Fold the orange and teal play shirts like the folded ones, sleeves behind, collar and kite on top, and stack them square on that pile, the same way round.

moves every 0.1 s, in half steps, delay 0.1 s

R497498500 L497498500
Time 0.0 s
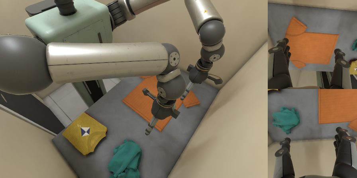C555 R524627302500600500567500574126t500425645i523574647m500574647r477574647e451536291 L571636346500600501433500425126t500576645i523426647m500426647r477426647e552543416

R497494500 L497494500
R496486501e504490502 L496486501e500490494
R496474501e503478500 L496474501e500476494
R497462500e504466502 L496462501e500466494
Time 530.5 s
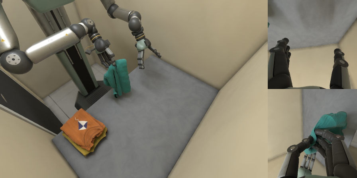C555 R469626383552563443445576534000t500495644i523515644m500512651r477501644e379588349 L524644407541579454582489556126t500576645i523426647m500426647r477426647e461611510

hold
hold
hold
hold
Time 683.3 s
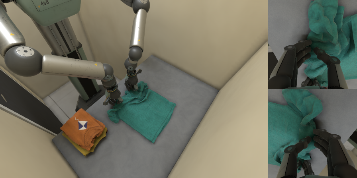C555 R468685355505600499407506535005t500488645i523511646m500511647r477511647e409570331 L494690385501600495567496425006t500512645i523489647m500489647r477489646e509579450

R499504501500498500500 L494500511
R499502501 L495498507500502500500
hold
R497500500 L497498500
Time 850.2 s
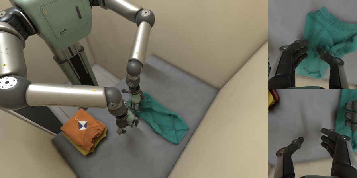C555 R490672308516599497569491572049t500466645i523533647m500533646r477533647e410575304 L503683345512598487552505585025t500522645i523480646m500480647r477479647e513583420

L496466498494504499500t500508500i500492500m500492500r500492500e507476502
L497460497494504499500t500509500i500491500m500491500r500491500e509478508
L500460500496504501500
L504468502497504503500
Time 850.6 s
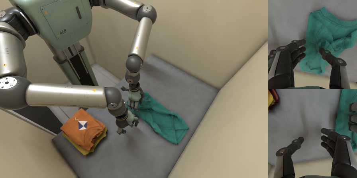C555 R490672308516599497569491572049t500466645i523533647m500533646r477533647e410575304 L503677344512598483555508583040t500530645i523472646m500472647r477472647e515579422

L511478504498506501500
L519484508500506500500
L530484512501506502500
L542486520501508502500
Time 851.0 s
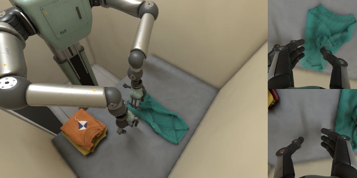C555 R490672308516599497569491572049t500466645i523533647m500533646r477533647e410575304 L506672345510598482558509581045t500532645i523470646m500470647r477469647e517577425

L551488528501508502500
L559488535501508502500
L562490535500508503500
L563492534500508503500
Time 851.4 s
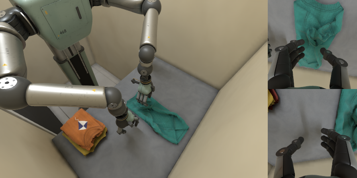C555 R490672308516599497569491572049t500466645i523533647m500533646r477533647e410575304 L518670351507598482563509577045t500532645i523469646m500470647r477469647e521574432

L561494533501508502500e512488524
L556496531503506500500
L551498531502504499500
L548498531501504502500
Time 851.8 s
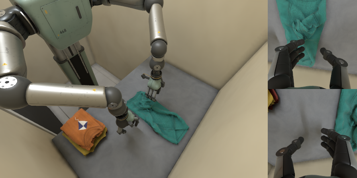C555 R490672308516599497569491572049t500466645i523533647m500533646r477533647e410575304 L531669358505598483566509574045t500532645i523470646m500470647r477469647e525572439

L547498529501504502500
L545498527503504500500
L544500529503504500500
L540500527503504500500
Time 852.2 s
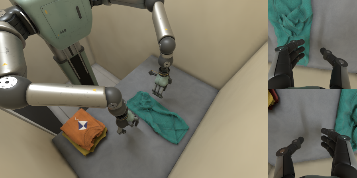C555 R490672309516599497569491572049t500466645i523533647m500533646r477533647e410575304 L542669364504599484569509572045t500532645i523470646m500470647r477469647e526572443

L537500527503504500500
L536500525503504500500
L532500523
L530502522501502502500
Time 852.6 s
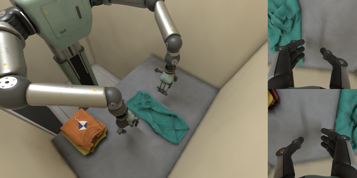C555 R490672309516599497569491572049t500466645i523533647m500533646r477533647e410575304 L550670369503599486571508570045t500532645i523470646m500470647r477469647e527571445

L525502518501502502500
L514500511
hold
hold
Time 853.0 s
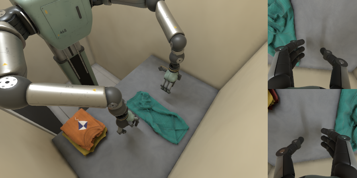C555 R491672309516599497569491572049t500466645i523533647m500533646r477533647e410575304 L555671372502599487571508570045t500532645i523470646m500470647r477469647e527572446

L496498501
L493500501t500497500i500501500m500503500r500502500
L479504496502500499500t500494500i500505500m500506500r500506500
L464508491t500491500i500508500m500509500r500509500
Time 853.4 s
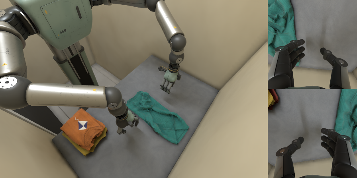C555 R490672309516599497569491572049t500466645i523533647m500533646r477533647e410575304 L554671372502599487571508570043t500531645i523470646m500471647r477470647e527572446

L450512486503498497500t500494500i500511500m500506500r500511500e495504478
L442514485504496499500t500494500i500505500m500506500r500506500
L442514485504496499500t500494500i500505500m500505500r500505500
R498498501 L442514485t500496499i500501500m500502499r500502499
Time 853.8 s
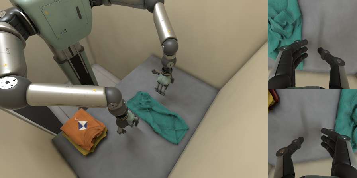C555 R490672309516599497569491572049t500466645i523533647m500533646r477533647e410575304 L544674369503599490570505571027t500524645i523479647m500479647r477480647e526572444

L446514487502498499500t500492497i500504499m500505498r500504498
L457512491502498499500t500498500i500502500m500501500r500501500
L473506496t500496499m500502500r500502500
L490500500502500499500t500494498i500503499m500503499r500503499
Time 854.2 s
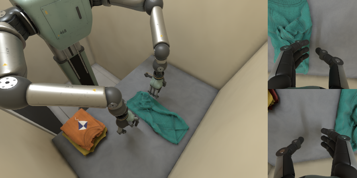C555 R491672309516599497569491572049t500466645i523533647m500533646r477533647e410575304 L534677366504600491569504572018t500518644i523482646m500482646r477483646e525575441

L498498501t500501500i500500501m500500501r500499500
Lt500503501m500499500
L498498501500502500500i500499501m500498501
L493498498500508500500
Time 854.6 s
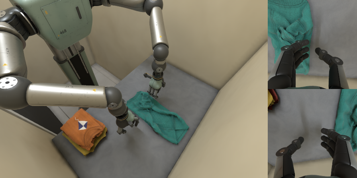C555 R491672309516599497569491572049t500466645i523533647m500533646r477533647e410575304 L533677366504600492569503572018t500518644i523482647m500483646r477483646e525575440

L489500493500518500500
L490502490502524499500
L490504490502526499500
L486506489502530499500
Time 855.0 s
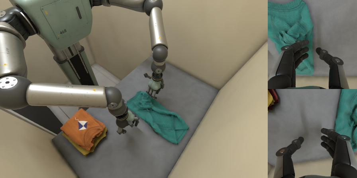C555 R491672309516599497569491572049t500466645i523533647m500533646r477533647e410575304 L532678364504600492579502562020t500519645i523482647m500482647r477482646e524575438

L487508490503532500500
L487510490502532499500
L488512492502532499500e488496476
L489514496502532499500
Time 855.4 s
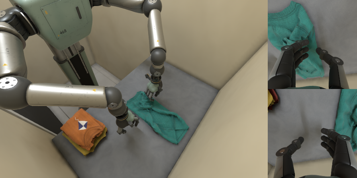C555 R491672309516599497569491572049t500466645i523533647m500533646r477533647e410575304 L529680362502600493591501541020t500519645i523482647m500482647r477482646e523575434

L491514495502532496500
L490518498502530496500
L492520499501528494500
L491520502501522494500
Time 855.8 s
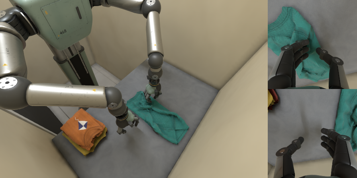C555 R490672309516599497569491572049t500466645i523533647m500533646r477533647e410575304 L527684360503600494598498519020t500519645i523482647m500482647r477482646e521574430

L493520503501520494500
hold
L498502501
L498498501500500500500
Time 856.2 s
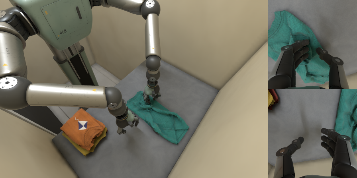C555 R490672309516599497569491572049t500466645i523533647m500533646r477533647e410575304 L527687361505600493600495508020t500519645i523482647m500482647r477482646e520576429

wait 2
L493498501
L487498503
L483498504
L483498504
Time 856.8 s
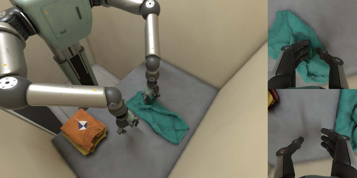C555 R491672309516599497569491572049t500466645i523533647m500533646r477533647e410575304 L525687361505600494600495508020t500519645i523482647m500482647r477482646e520576429

L483500501
L483500501
L481498502
L481498505
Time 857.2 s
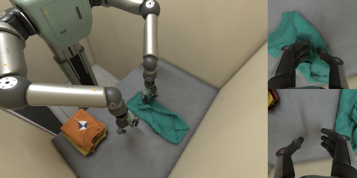C555 R490672309516599497569491572049t500466645i523533647m500533646r477533647e410575304 L522688361505600494600495508020t500519645i523482647m500482647r477482646e520576429

L483498504
L481500502
L481500502
L480500504
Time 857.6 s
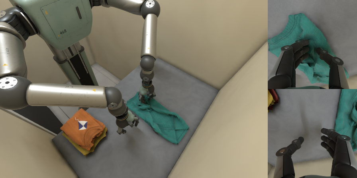C555 R490672309516599497569491572049t500466645i523533647m500533646r477533647e410575304 L518688361505600494600495508020t500519645i523482647m500482647r477482646e520576429

L480498504
L481498502499500498500
L484500503
L483500504
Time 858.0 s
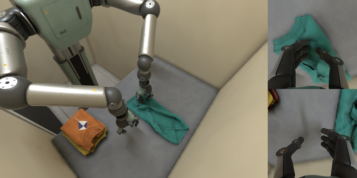C555 R490672309516599497569491572049t500466645i523533647m500533646r477533647e410575304 L514688361506600493600495508020t500519645i523482647m500482647r477482646e520576429

L484498503
L486498501
hold
L494500502
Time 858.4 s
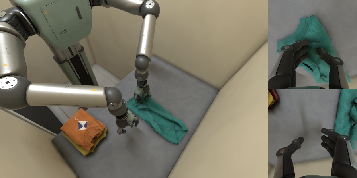C555 R490672309516599497569491572049t500466645i523533647m500533646r477533647e410575304 L511688361506600493600495508020t500519645i523482647m500482647r477482646e520577429

hold
hold
L500498503
L500494503
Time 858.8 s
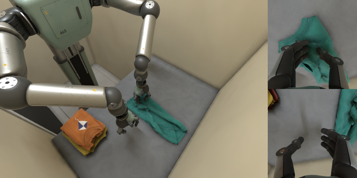C555 R491672309516599497569491572049t500466645i523533647m500533646r477533647e410575304 L511688361506600493600495508020t500520645i523482647m500482647r477482646e520577429

L498478504
L495458507
L498458507501492502500
L502472509500480503500e503486500
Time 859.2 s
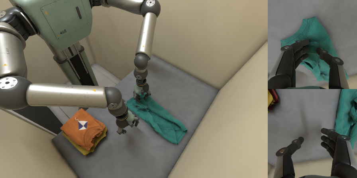C555 R491672308516599497569491572049t500466645i523533647m500533646r477533647e410575304 L510683362506600493600495508020t500520645i523482647m500482647r477482646e521574430

L511482514498474504500
L519486520497472503500
L526490528497472503500
L529492533498472504500
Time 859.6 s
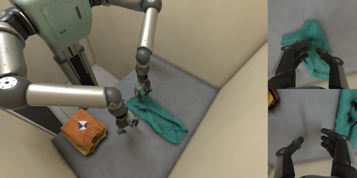C555 R490672308516599497569491572049t500466645i523533647m500533646r477533647e410575304 L513679365505600493597497525020t500520645i523482647m500482647r477482646e523572434

L533494535498476504500
L529496533498480501500
L516498520498488501500
hold
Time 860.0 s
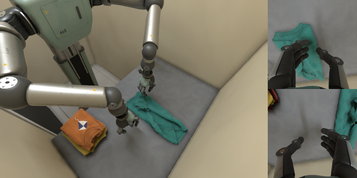C555 R491672309516599497569491572049t500466645i523533647m500533646r477533647e410575304 L519678371504600493591500542020t500520645i523482647m500482647r477482646e526572442

L500498500
L498498501502500499500
hold
L498498501t500502500i500499499m500498500r500498500
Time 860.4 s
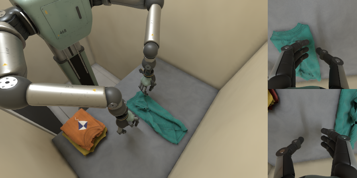C555 R491672309516599497569491572049t500466645i523533647m500533646r477533647e410575304 L520678372504600493590500544020t500520645i523482647m500482647r477482646e526572443

L507498492500496500500t500505500i500495499m500495500r500495500
L515498483498492501500t500509500i500492500m500492500r500492500
L520500476500490503500t500511500i500489500m500490500r500490500
L523502474501488502500m500492500r500491500
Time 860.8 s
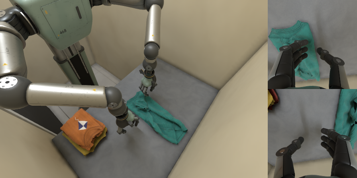C555 R491672309516599497569491572049t500466645i523533647m500533646r477533647e410575304 L522678370504600493588500547028t500523645i523478646m500478647r477478646e526573442

L523502471500486500500
L524502470498484501500
L528502467498484501500
L529504466501484502500i500499500m500499500
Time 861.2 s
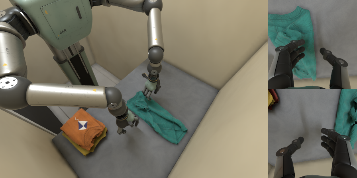C555 R491672309516599497569491572049t500466645i523533647m500533646r477533647e410575304 L528679364503600493583501555043t500531645i523470646m500470647r477470646e523575436

L529508463503484500500
L530510460502482499500
L528512465502482499500
L524514473502484499500
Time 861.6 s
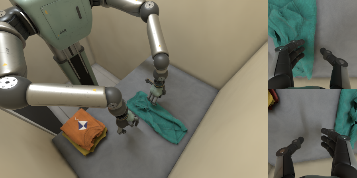C555 R491672309516599497569491572049t500466645i523533647m500533646r477533647e410575304 L534681355503600495575501566044t500532645i523470646m500470647r477469646e518578425

L515518483502490499500
L507522492500494500500
L504526499499496498500
L503528503
